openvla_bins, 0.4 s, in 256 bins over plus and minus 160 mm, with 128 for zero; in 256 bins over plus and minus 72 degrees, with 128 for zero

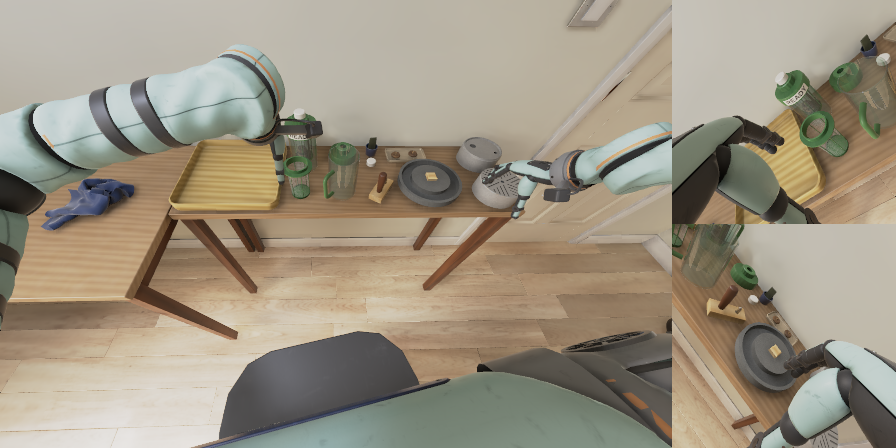R 359 -60 487, -2 56 83, -20 -81 55, 81, tips 13 -10 103, 18 89 104, 3 90 105. L -114 -125 450, -2 57 82, 21 81 -55, 81, tips 13 10 103, 18 -89 104, 3 -90 105. Base. Camera 565, 2 -57 -82

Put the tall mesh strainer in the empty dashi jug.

106 101 145 139 129 134 255 128 128 128 128 128 128 128 128 128 128 128 128 128 128 128 255 128 128 128 128 128 128 128 128 128 128 128 128
